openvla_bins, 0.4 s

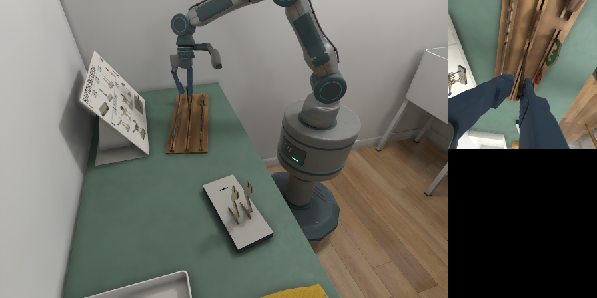R -147 -232 1028, 1 92 38, 100 -3 3, 15. Camera 649, 0 -75 -66

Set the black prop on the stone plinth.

127 134 133 130 128 128 42
